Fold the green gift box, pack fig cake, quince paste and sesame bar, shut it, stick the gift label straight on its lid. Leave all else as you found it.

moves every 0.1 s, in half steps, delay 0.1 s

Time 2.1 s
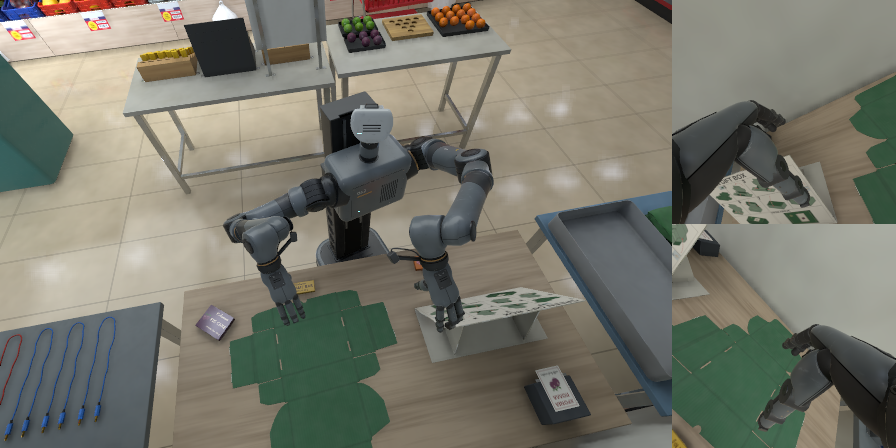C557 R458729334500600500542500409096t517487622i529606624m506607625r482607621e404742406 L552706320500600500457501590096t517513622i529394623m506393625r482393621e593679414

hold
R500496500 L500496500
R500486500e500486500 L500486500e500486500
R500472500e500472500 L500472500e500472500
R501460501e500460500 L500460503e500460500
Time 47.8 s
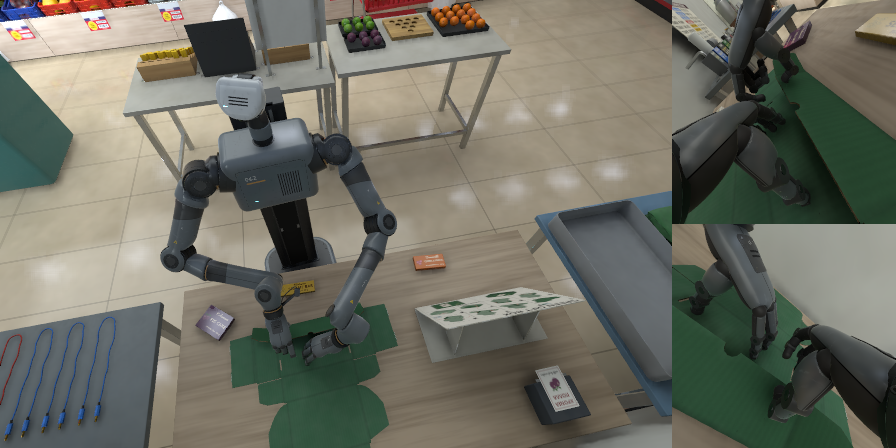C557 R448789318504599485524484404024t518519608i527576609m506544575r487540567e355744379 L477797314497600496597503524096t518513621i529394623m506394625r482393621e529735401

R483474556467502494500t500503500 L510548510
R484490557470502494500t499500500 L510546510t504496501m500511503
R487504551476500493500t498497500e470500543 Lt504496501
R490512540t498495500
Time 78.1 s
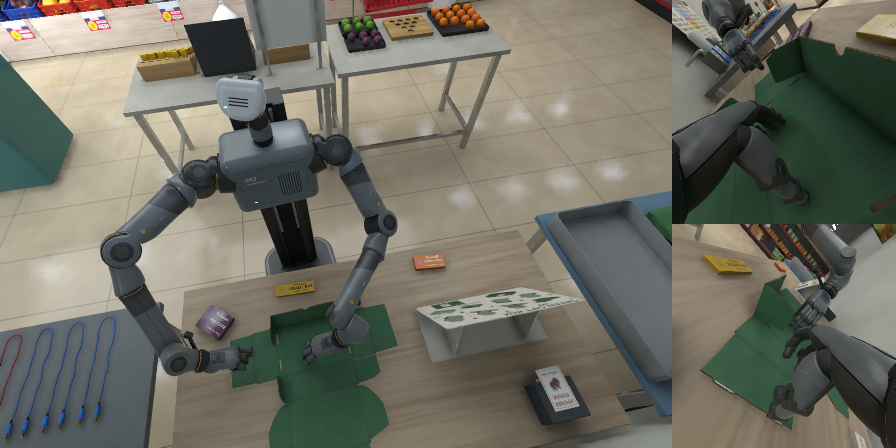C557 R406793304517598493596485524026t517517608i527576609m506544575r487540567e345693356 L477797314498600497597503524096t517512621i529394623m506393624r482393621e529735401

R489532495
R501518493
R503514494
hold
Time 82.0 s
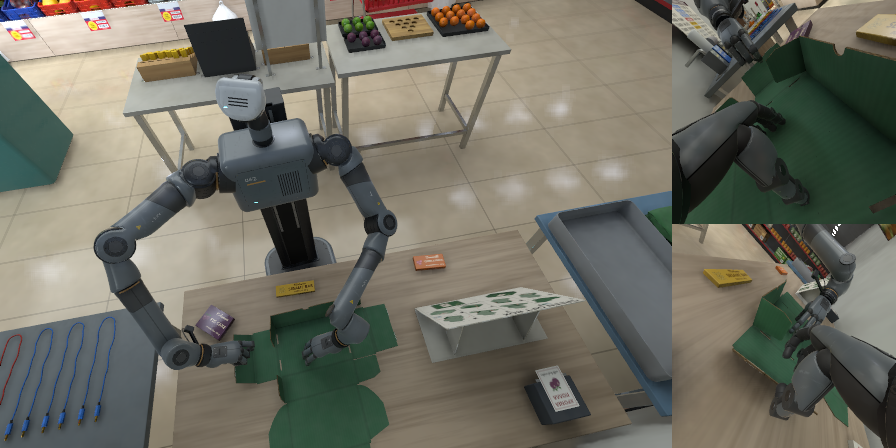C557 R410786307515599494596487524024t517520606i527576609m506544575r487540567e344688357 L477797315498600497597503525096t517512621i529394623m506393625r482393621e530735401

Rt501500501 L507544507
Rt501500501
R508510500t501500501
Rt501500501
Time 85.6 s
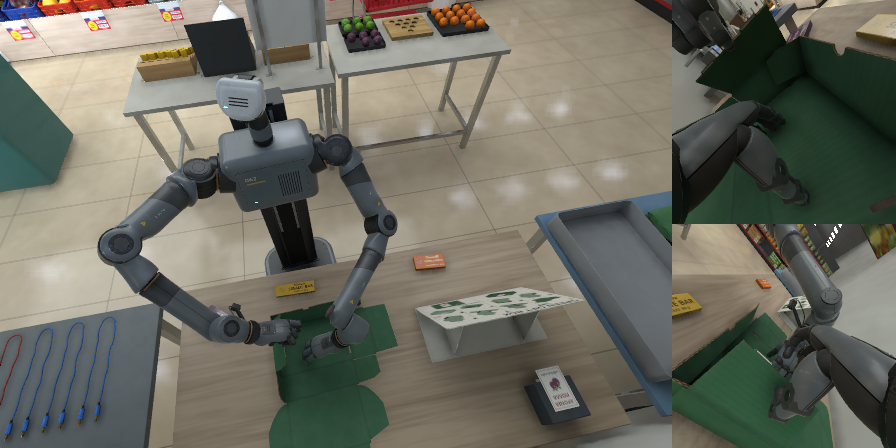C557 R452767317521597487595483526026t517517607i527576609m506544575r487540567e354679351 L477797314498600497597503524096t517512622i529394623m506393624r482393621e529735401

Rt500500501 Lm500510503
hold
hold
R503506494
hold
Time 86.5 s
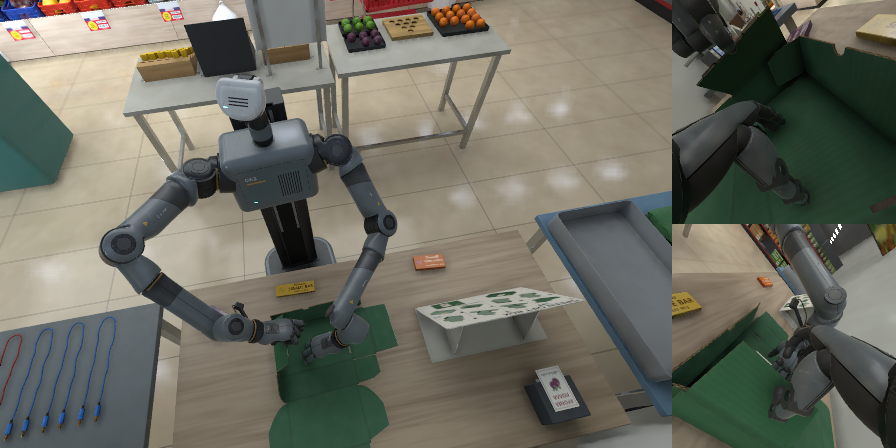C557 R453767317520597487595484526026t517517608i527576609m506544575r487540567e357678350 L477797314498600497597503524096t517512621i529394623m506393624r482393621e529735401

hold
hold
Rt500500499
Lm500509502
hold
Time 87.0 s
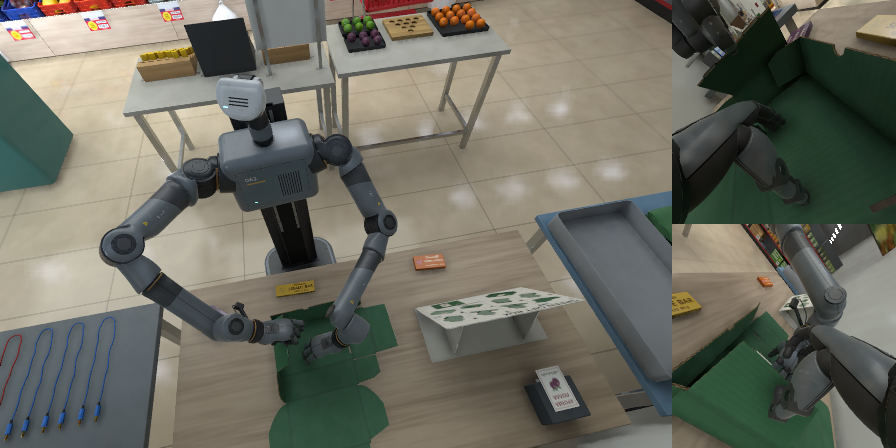C557 R453767317520597487595484526026t517517607i527576609m506544575r487540567e357678350 L477797314497600497597503524096t517512621i529394623m506393625r482393621e529735401

hold
R503504494
hold
Rt500499500 L509544508
hold
hold
hold
hold
Rt500500501
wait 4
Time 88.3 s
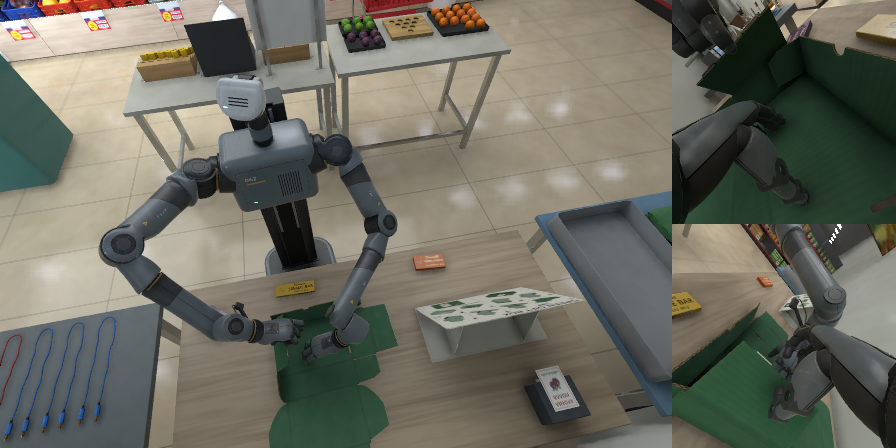C557 R453767317520597487595484526027t517517608i527576609m506544575r487540567e357678350 L477797314498600497597503524096t517512621i529394623m506393624r482393621e529735401

hold
hold
Rt500501499
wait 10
Rt500500501
hold
hold
hold
hold
hold
hold
hold
Rt500500499
hold
hold
hold
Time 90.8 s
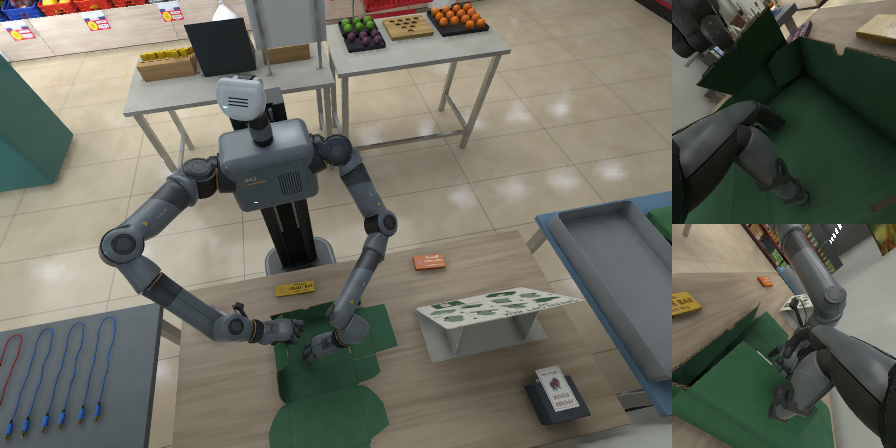C557 R453767317520597487595484526027t517517607i527576609m506544575r487540567e357678350 L477797314498600497597503524096t517512621i529394623m506393624r482393621e529735401

hold
R463496484504498487500
R422490475507496476500
R396500470508496472500e426534546 L507544507
R396516470509494473500e451530534 L507542507
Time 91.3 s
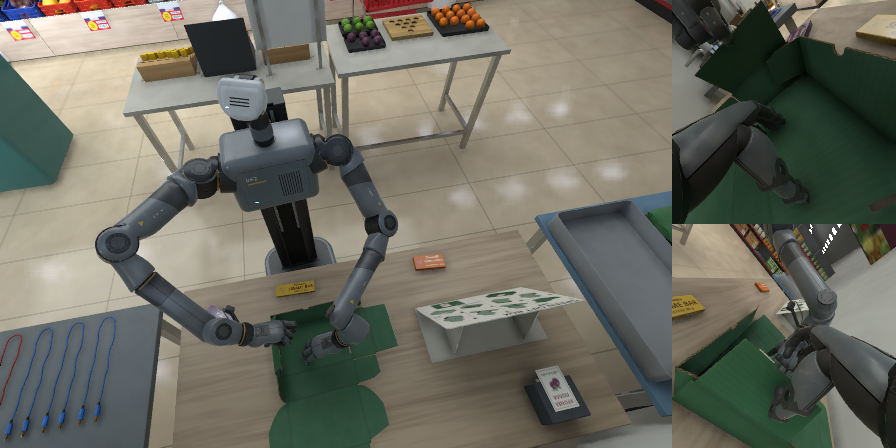C557 R445766315528595489593476527026t517517607i527576609m506544575r487540567e348682354 L477797315498600497597503524096t517511622i529394623m506392624r482393621e529735401

R406536468508496483500t500500501 L507526507
R417540471507500493500 L507504507
R449498481 L506478508
R480446495503500500500 L507450510504498496500
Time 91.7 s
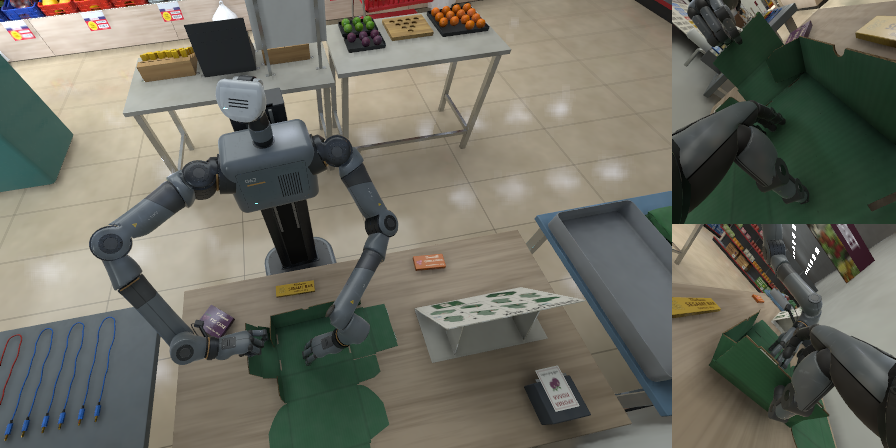C557 R425771310541591495588462527027t517517608i527576609m506544575r487540567e341687360 L477796315498600499597502525096t517510622i529394623m506393625r482393621e530735401

R504424504 L506432508499488499500t499503500m500498499
R516432507 L506432508496474502500m500493498
R513462504 L507436510494464503500t499503499m500493498
R506488500 L512440511493458504500t500501500m500495499
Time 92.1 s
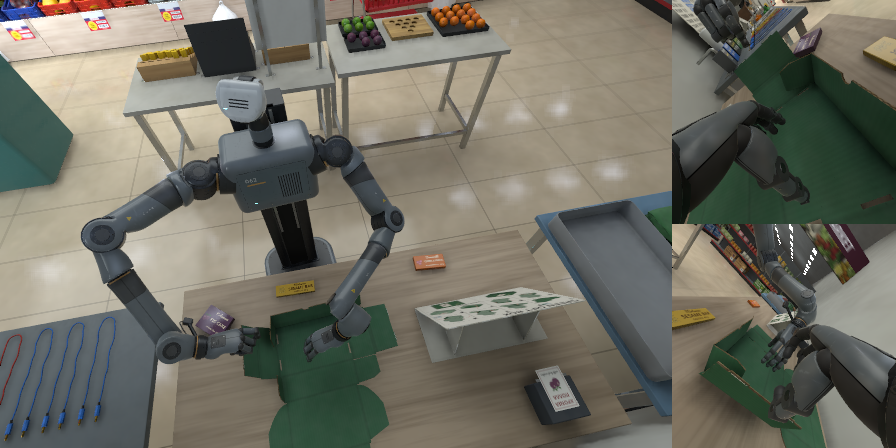C557 R424758310541591496588462526027t517517608i527576609m506544575r487540567e338681362 L479784316499600498594502534096t517512622i529394623m506398626r482393621e536733405

L520448522492454506500
R499502501 L528456532490454504500
L538472542490454504500
L544488547492454506500
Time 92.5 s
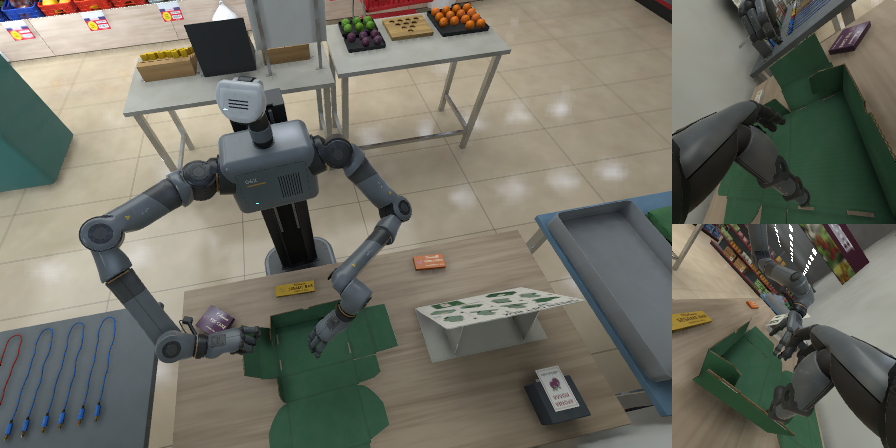C557 R425756309541591497588461526027t517517608i527576609m506544575r487540567e338680363 L483772320498600491577508563096t517513622i529394623m506393625r482393621e544735418

L548500548492454506500
L548506548490452504500
L546506550492452503500
R500500500 L546506550492454503500
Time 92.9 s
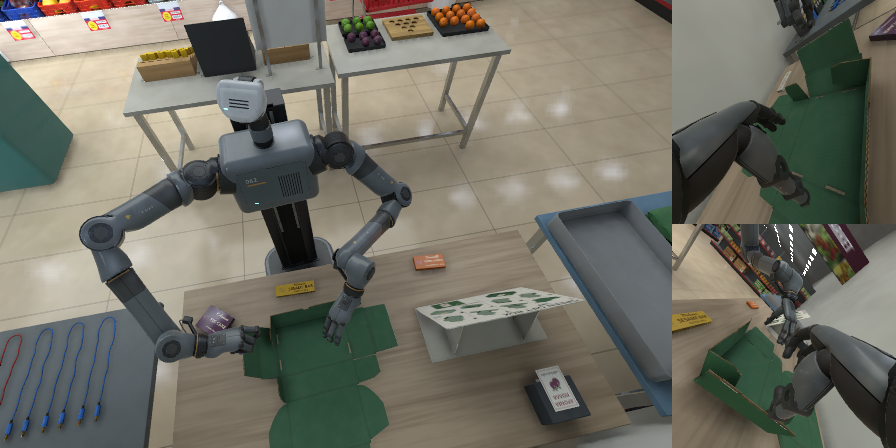C557 R425756310541591496588461526027t517517608i527576609m506544575r487540567e338680363 L493770330498598483549516585096t517513622i529394623m506393625r482393621e546740438

L548506548490454504500
L546508547490454504500
L548508548493452504500
L545508546493456504500
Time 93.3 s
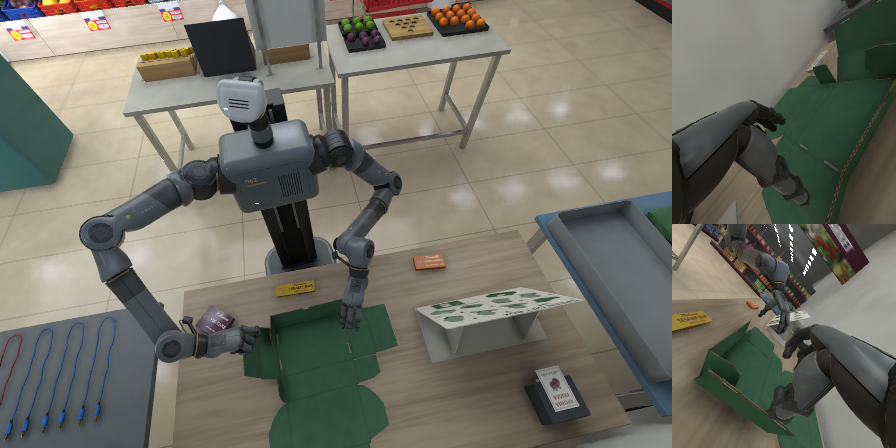C557 R425756310541591496588461526027t517517608i527576609m506544575r487540567e338680363 L503770341501597475517524596096t517513622i529394623m506393625r482393621e539747458

L528506529496472502500
hold
hold
hold
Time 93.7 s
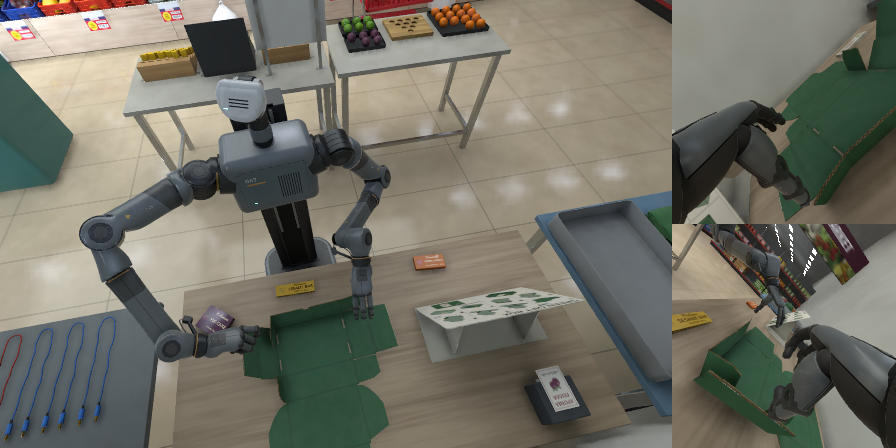C557 R425756310541591496588461526027t517517608i527576609m506544575r487540567e338680363 L510771347505596472495528596096t517513622i529394623m506393625r482393621e532750468

hold
hold
R500498503 L501500501
R499496504
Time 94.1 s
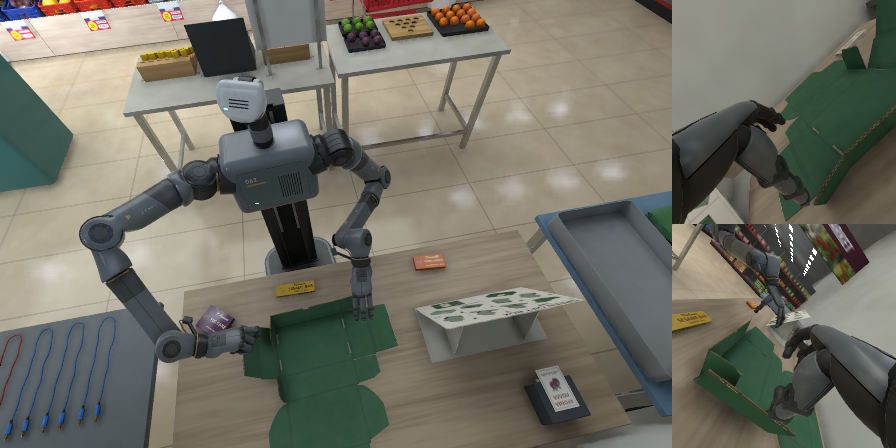C557 R425756310541591496588461526027t517517608i527576609m506544575r487540567e338680363 L510771347505596473496527596096t517513622i529394623m506393625r482393621e532750468

R497496503
R497496503
hold
hold
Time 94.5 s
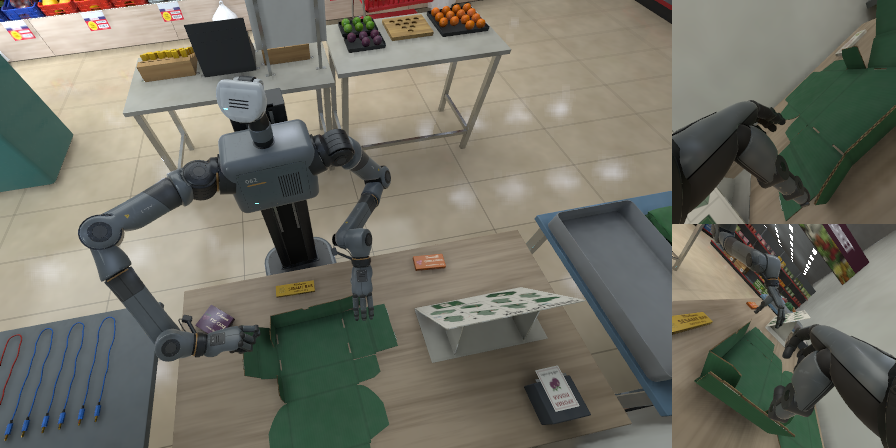C557 R424756310541591496588461526027t517517608i527576609m506544575r487540567e337680363 L510771347505596473496527596096t517513622i529394623m506393625r482393621e532750468

hold
Ri500501503m500500501
Rt500496507i500507510m500501512
Rt500486514i501518515m500514533
Rt500475513i502523511m500544545
Rt500477506i501517504m500557534
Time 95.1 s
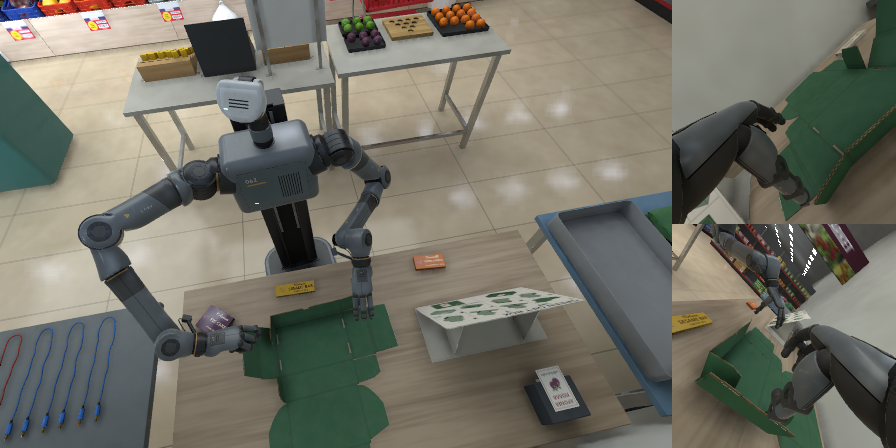C557 R424756310541591496588461526038t517511616i527586620m506546591r487540567e337680363 L510771347505596473496527596096t517513622i529394623m506393625r482393621e532750468

Rm500541514
Rt500494499i500505499m500523501
Rm500510499
hold
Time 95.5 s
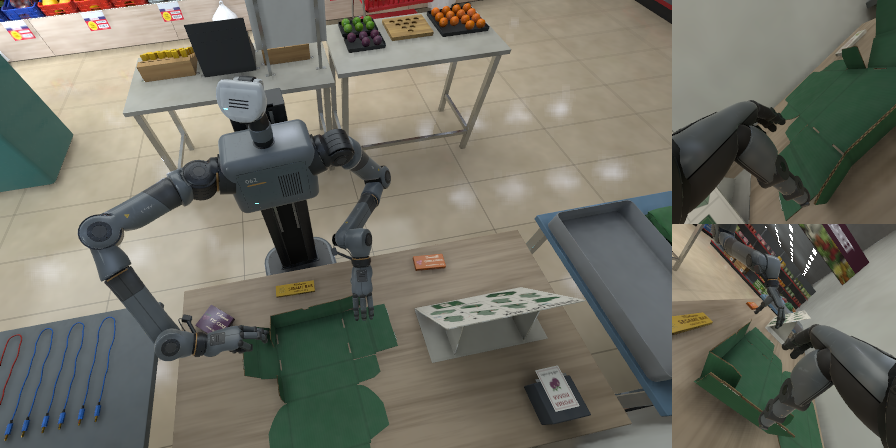C557 R424756310541591496588461526096t517488622i529604624m506601625r487540567e337680363 L510771347505596473496527596096t517513622i529394623m506393625r482393621e532750468

hold
Lm500504500
Lm500522497r501516502
Lm500548482r504543493
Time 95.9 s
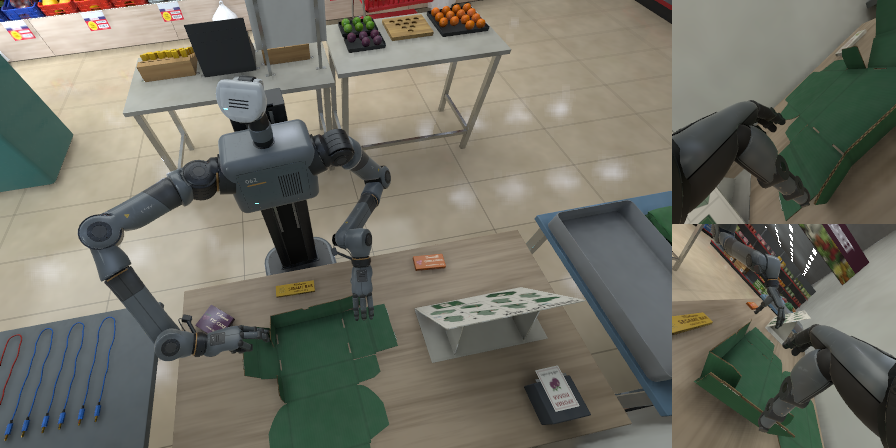C557 R424756310541591496588461526096t517487622i529607623m506607624r487540567e337680363 L510771347505596473496527596096t517513622i529394623m506396625r482394621e532750468

Lm500554460r505561466
Li500501501m500536457r503545448
Lr501519457
Lm500503489r500503480
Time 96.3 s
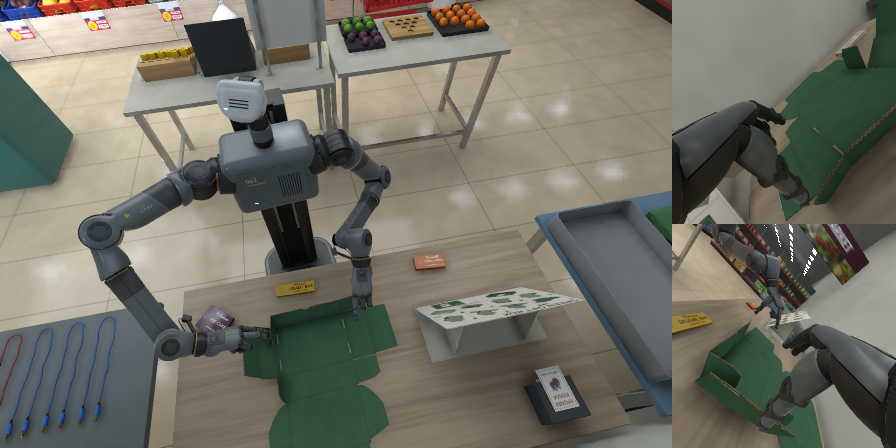C557 R424756310541591496588461526096t517487622i529607623m506607624r487540567e337680363 L510771347505596473496527596072t517513622i529394623m506455582r487459579e532750468

Lm500500496r500501494
R503500500 Lt500499500i500501500m500500498r500500498
R538508501500500508500 L499502510t500494502i500506501
R584516502502500521500 L500506520t500489501i499511501
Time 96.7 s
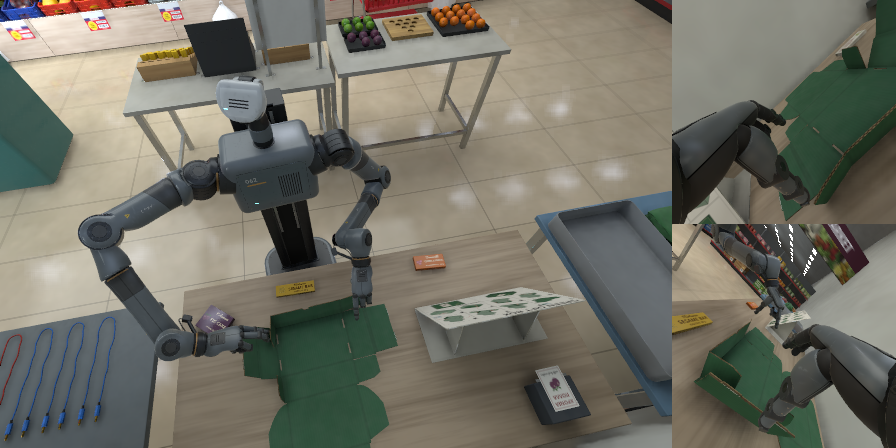C557 R425756310540591496589462526096t517487622i529607623m506607624r487540567e337680363 L510771347505596473496527596069t517512622i529396624m506456575r487460567e532750468

R609526505503502528500e575488442 L502512524499500501500t500486500i499514498
R608538506503502528500e589484441 L503516523t500488496i499512495
R599554509502502527500e596496445 L502520518t500489490i500508493
R587566511501502528500 L500524511499500501500t500495493i500505493
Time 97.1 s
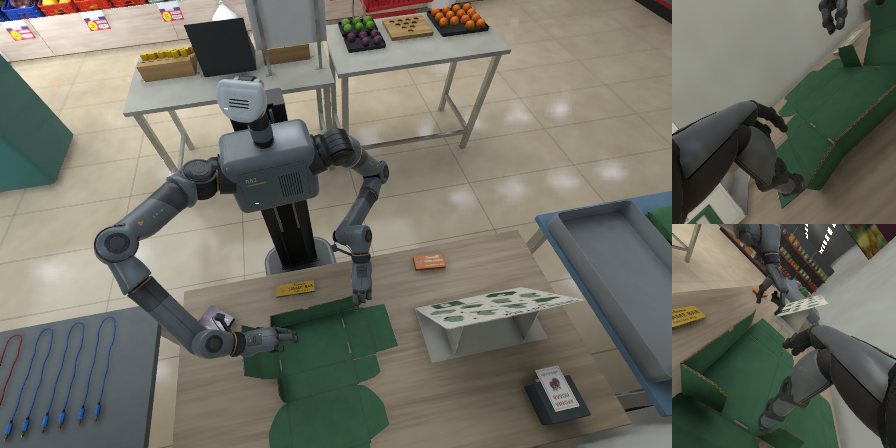C557 R447763311521598499595480525096t517487622i529607623m506607624r487540567e352678352 L510774352505596472495528596044t517495621i527414621m506456575r487460567e531748473

R571580510501504528500 L499528501t500496497i500501499
R560590507502504527500 L500528497t500493500i500508498m500500498r500500498
R541600506502502518500 L500526494t500499500i500501500m500500499r500500499
R523604502 L501528493499500501500t500495499i500506498m500500498r500500499
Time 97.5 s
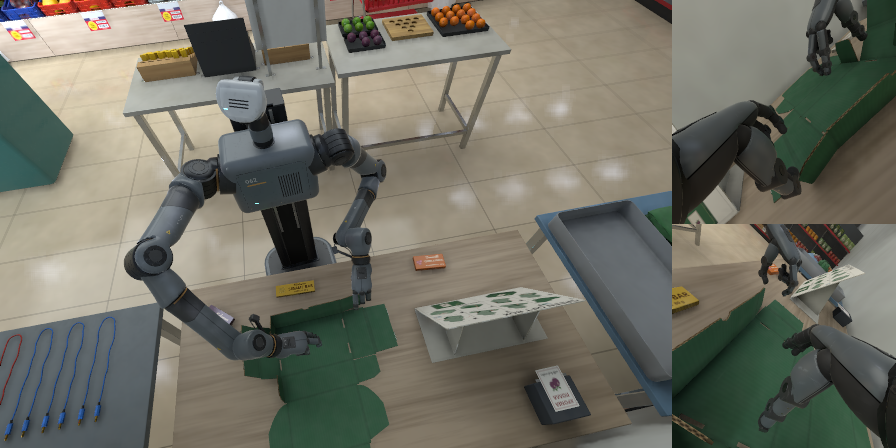C557 R461781313501600500597499523096t517487622i529607623m506607624r487540567e375681343 L510780352504596472495528596032t517487616i527421617m506456574r487460566e528749476

R507578501 L500526492t500491498i499508498m500500497r500500497
R499542501 L498524493t500492499
R497514500 L500524492t500506499i501493500m500500502r500500502
L501526493499500501500t500510499
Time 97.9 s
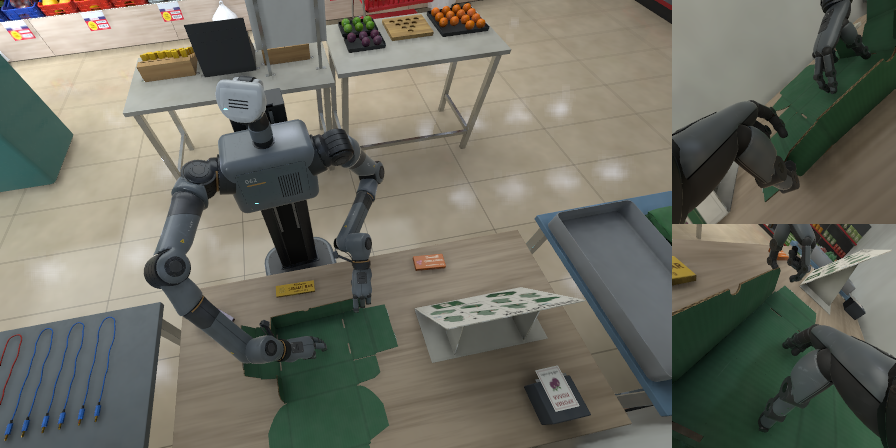C557 R462795314500600500597500523096t517487622i529607623m506607624r487540567e382693342 L510785351504596471495529596022t517481615i526428615m506456571r487460563e527750475

L501528493i501492500m500500503
R500500500 L501528493
L500526492t500501500
L501524493497500500500
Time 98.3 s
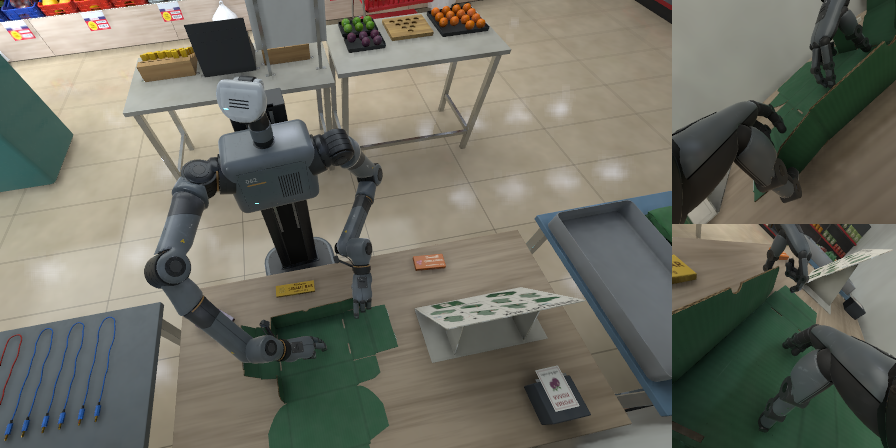C557 R462795314500600500597500523096t517487622i529607623m506607624r487540567e381693343 L510791349503596471495529596037t517490614i527418615m506456575r487460567e525752474

L501518496
hold
R500500500
hold
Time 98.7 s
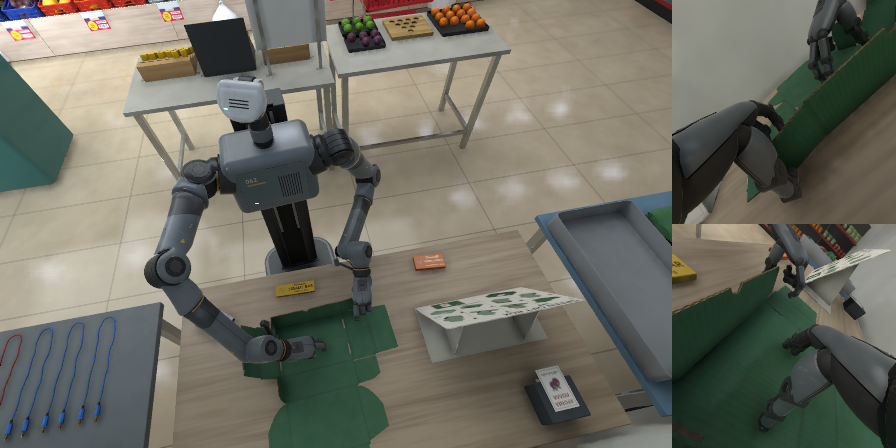C557 R462795314500600500597500523096t517487622i529607623m506607624r487540567e381693343 L510794348503595470495530595037t517490614i527418615m506456575r487460567e523753474

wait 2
R500502500
R500508500
R500512500
R500514500
R499514501 L499500499
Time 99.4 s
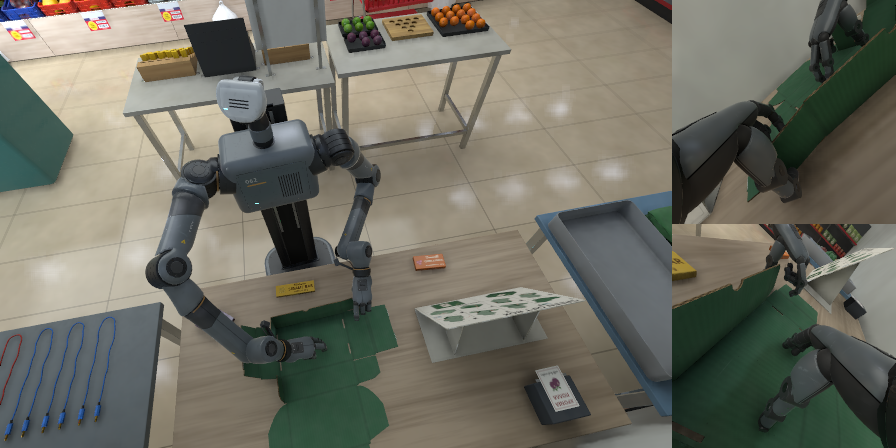C557 R462797314500600500597500523096t517487622i529607623m506607624r487540567e382694343 L510794348503595470495530595037t517490614i527418615m506456575r487460567e523753474

R499520501 L501500499
R500522500m500500501
hold
hold
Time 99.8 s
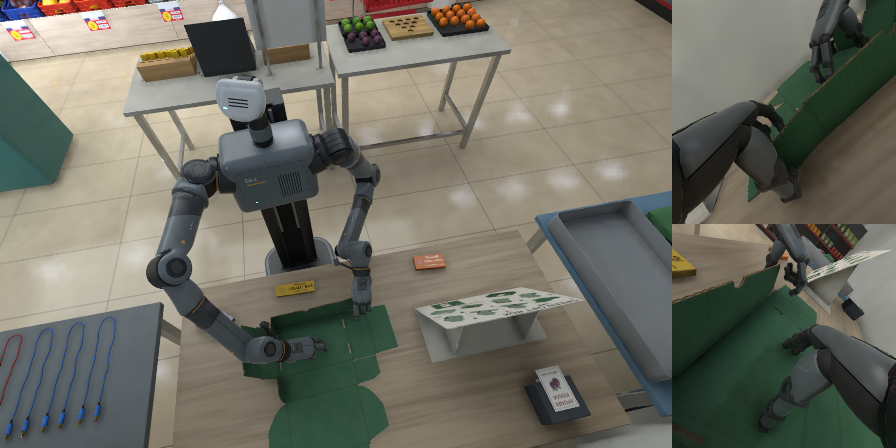C557 R462797314503600500597498523096t517486621i529607623m506607623r487540567e381696343 L510794348503595470495531595037t517490614i527418615m506456575r487460567e523753473

Rm500501502 L502498480503510500500
R499524501 L503492465501524499500
R500528500t500502501 L502490455501534499500
R499532501 L496492455501542499500t500499500
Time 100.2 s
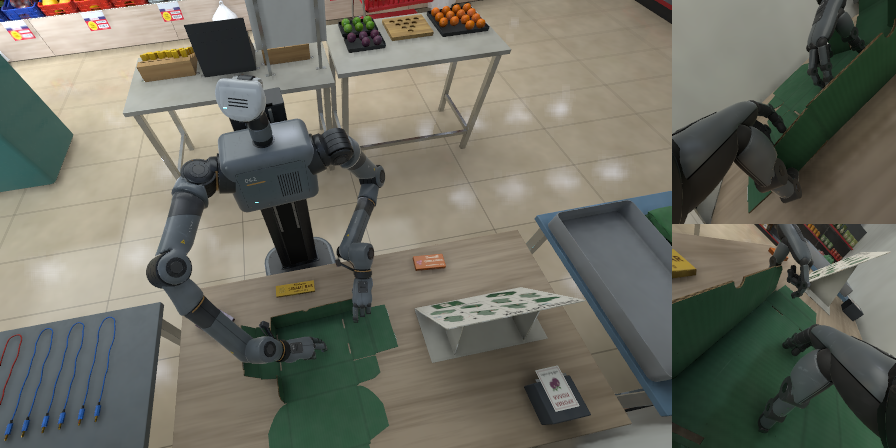C557 R463797314503600500597497523096t517486621i529607623m506606624r487540567e381697343 L510793345502595470503530595037t517491614i527418615m506456575r487460567e529751469

R499534501 L488494455503550497500
R499536501t501503501 L481494454501556496500
R499538501t501504501m500502502 L475496457503556497500t500499500
R497538500 L471496464504554498500
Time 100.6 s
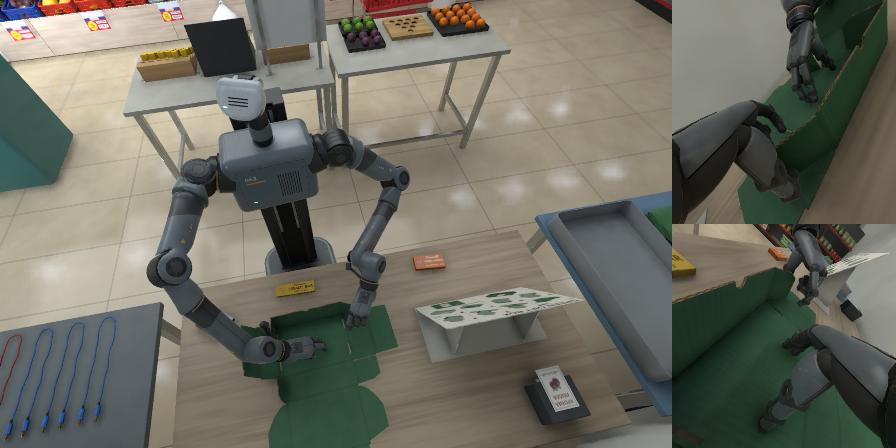C557 R463797314504600499597496523096t517485621i529607623m506606624r487540567e381697343 L506791336494596471538529588037t517490614i527418615m506456575r487460567e550737452

Rt501505501m500503502 L471496470504550498500
Rt501506502 L470496474504544498500
L470498477506540500500
Rt501506502 L461496483503544503500e491466431
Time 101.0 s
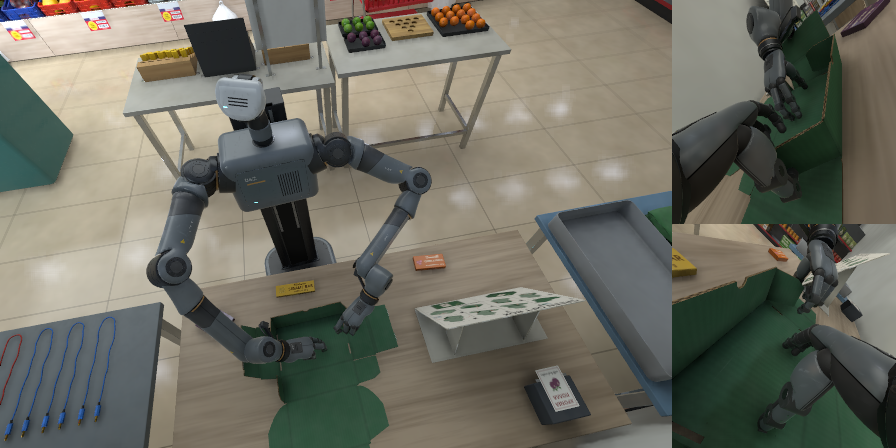C557 R462797314504600499597496523096t517485621i529607623m506607624r487540567e381697343 L499790331487596477569526568037t517490614i527418615m506456575r487460567e560716430

Rm500503501 L449490490502548507500
Rt501507502 L439488503500550511500
L441490510500548511500
L449498515503536506500t501496500i500503500m500500499r500500499
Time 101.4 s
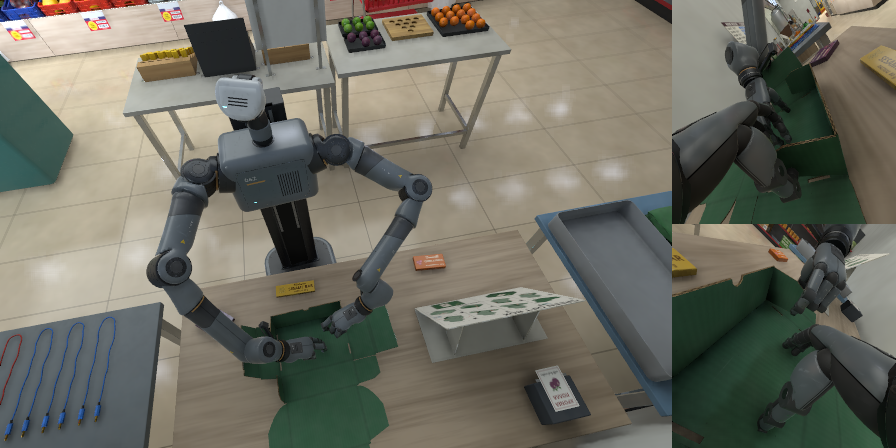C557 R462797314504600499597496523096t517485621i529607623m506607625r487540567e381697343 L488787330476596483587529541037t517490614i527418615m506456575r487460567e557715419

Rt500507502 L455506518506520497500t501492500i500508499m500500497r500500497
Rt500508503m500503501 L462516519504510493500t501485498i499514497
L469520518504502493500t501484497i499514496m500500497r500500497e500488489
L476520519504500493500t501482495i499514494m500500497r500500497
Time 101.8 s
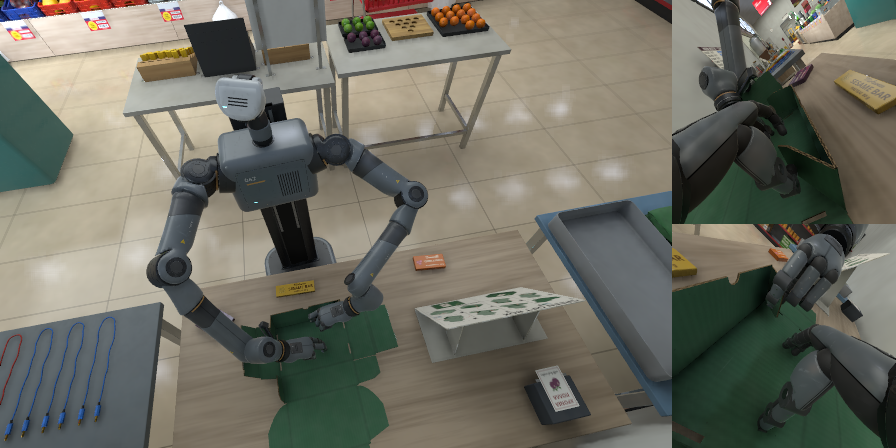C557 R462797314504600499597496523096t517486621i529607623m506607624r487540567e381697343 L477788335474596489593527525025t517483614i526426614m506456573r487459564e554717415

L482518516504500493500t500506496i501493497m500500503r500500503
Rt501508502 L492512509t499515496i501487499
Lt499519497i501487500
Lt500513497
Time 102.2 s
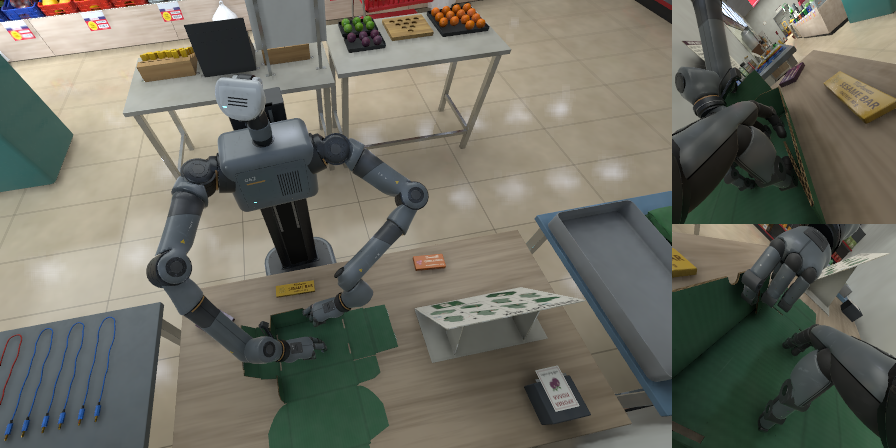C557 R462797314504600499597497523096t517487622i529607623m506607624r487540567e381697343 L473790340479597491594522525021t517480609i526427609m506456574r487460565e554715414

L504506493
hold
Rt501509503 Lt501503497
Rm500503502 Lt501502497
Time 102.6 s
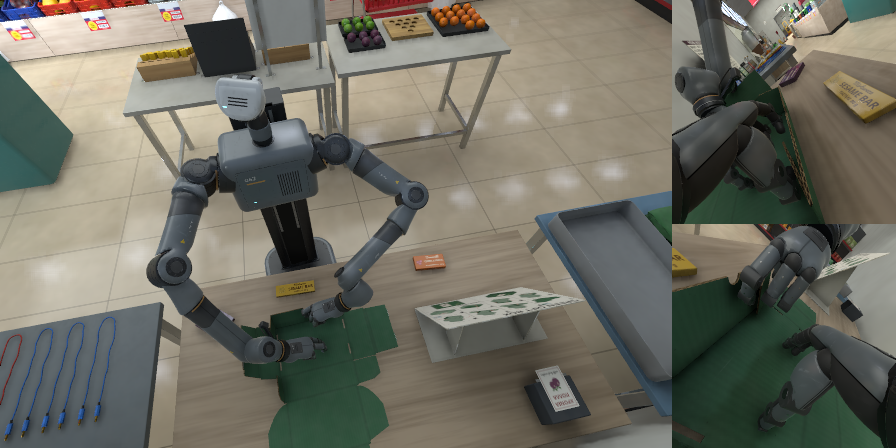C557 R462797314504600499597497523096t517486621i529607623m506607624r487540567e381697343 L473790340479597491594522525034t517489609i527422609m506456575r487459566e554715414

Lt501501496
hold
Rm500503501 Lt500501496
L514500483500500503500t500504499i500498503
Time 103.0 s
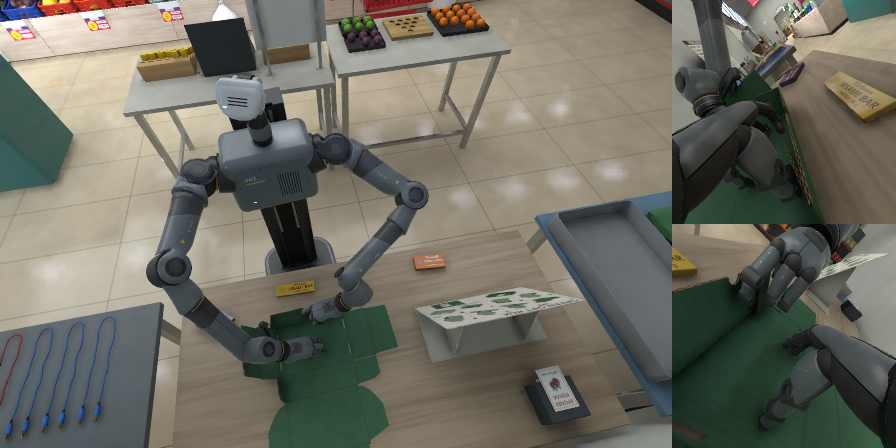C557 R462797314504600499597496523096t517487622i529607623m506607625r487540567e381697343 L473790340479597491594522525032t518487608i527422609m506456575r487459566e554715414

L535492464499500507500
L555488451497494511500t500507503i500496505
L567490450497484511500t500503503
L571502460500470506500t500500503
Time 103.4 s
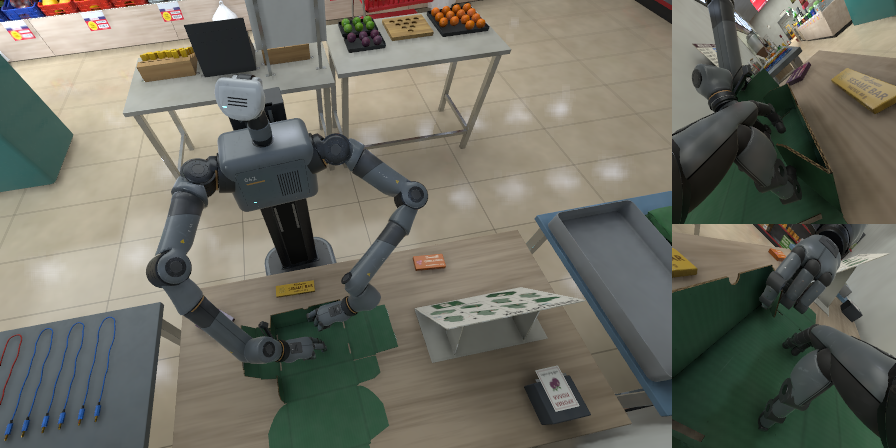C557 R462797314504600499597496523096t517487622i529607623m506607625r487540567e381697343 L479788334475596489593527526036t518490609i527419613m506456575r487459566e554717415

L576516473503452494500t500498503
L580516471498456487500t500492496i500505494e526454519
Rm500503500 L577500454487480485500
L582496440481498482500i500505496
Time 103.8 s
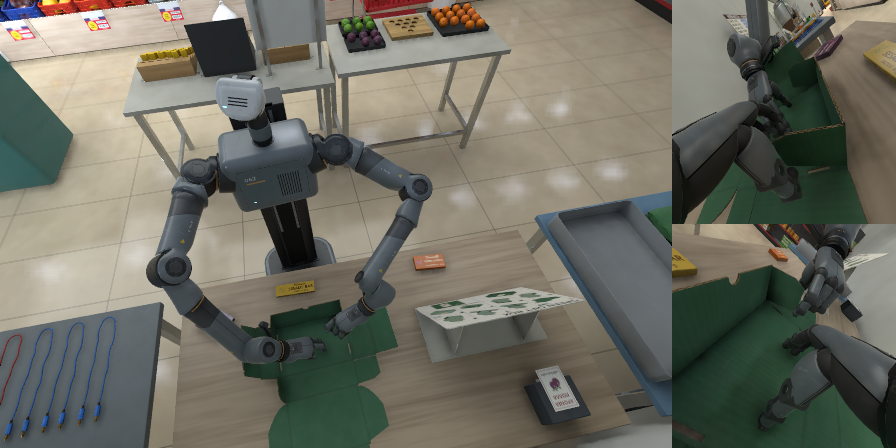C557 R462797314504600499597496523096t517487622i529607623m506607625r487540567e381697343 L494789328481597482582525550034t518488612i527419613m506456575r487459566e558712420

L588500443478506482500t500497500i500504499
L591506446480508483500t500499500i500501500
R501538501t500508502 L588514443480508483500
L569534442481508485500
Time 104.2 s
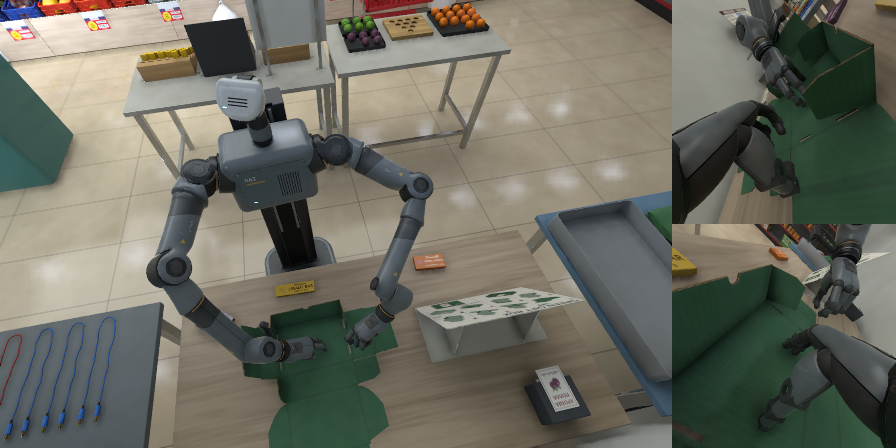C557 R462797314503600499597497523096t517487622i529607623m506607624r487540567e381697343 L513788317493594467586522545026t518483608i527425609m506456575r487459566e558713420

L540566447487506488500e465542467
L516574460493502493500e464540465
Rm500503502 L507552476
L504528490
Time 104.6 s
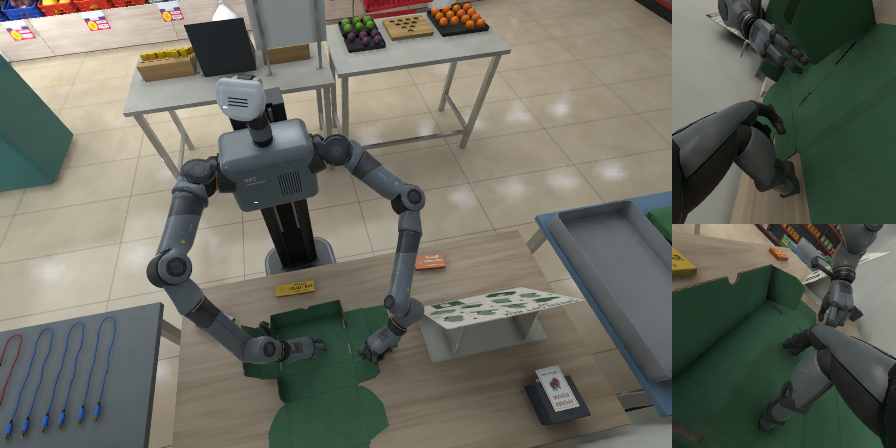C557 R462797314503600499597497523096t517486621i529607623m506607624r487540567e381697343 L522798307499591458590519539026t518483608i527424609m506456575r487459566e551721414

L504520496t500501500
L501522496
Rm500502501 L503520494
Rt501509502 Lt501502501
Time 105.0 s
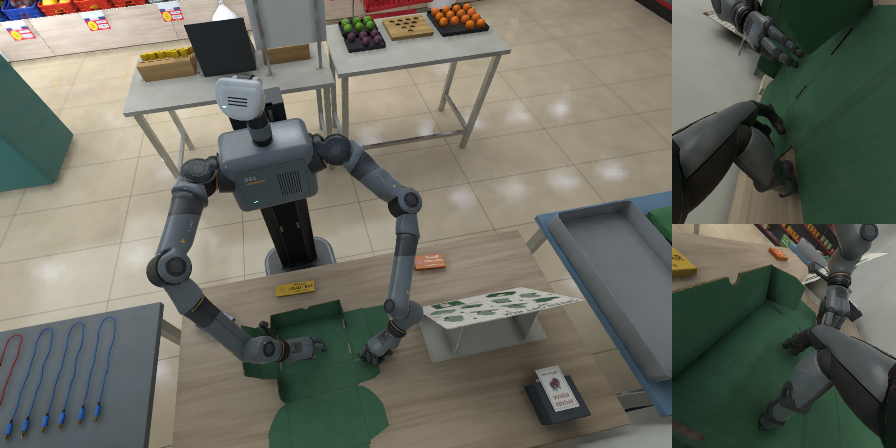C557 R462797314504600499597497523096t516487622i529607623m506608625r487540567e381697343 L523800306500590457590519540026t517482607i527424609m506456575r487459566e550723413

R501540501t501508502
Rt501507502 L503520494t501503502
Rt501506501
Lt502504502
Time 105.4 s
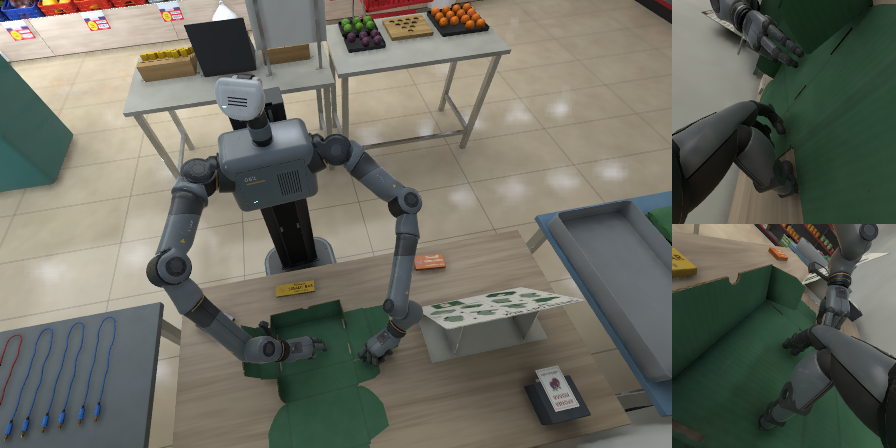C557 R462797314504600499597497523096t516487621i529607623m506608625r487540567e381697343 L522800306501590457590518540026t516482607i527424609m506456575r487459566e550723413

L503520494
Rt501505501m500501501
L504516496
R504540501t502504501m500500501 L504512496
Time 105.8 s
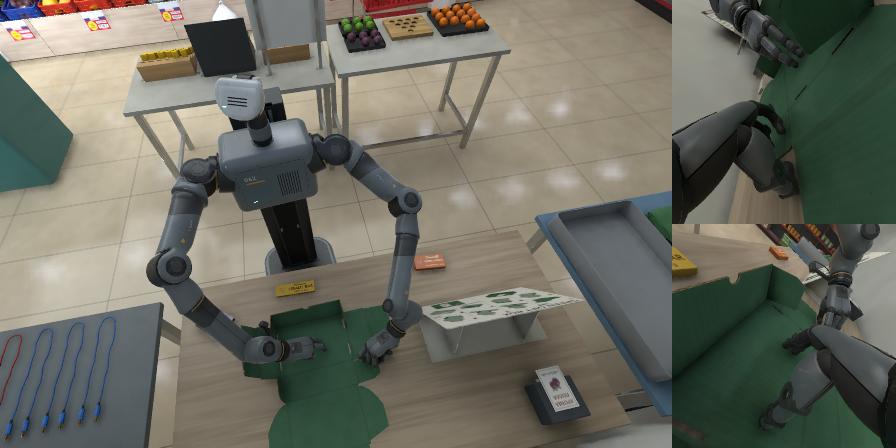C557 R462797314503600499597497523096t517487621i529607623m506608624r487540567e381697343 L522800306501590457590518540027t517483607i527424609m506456575r487459566e550722412

L504512496
L504512496
hold
Rm500500502
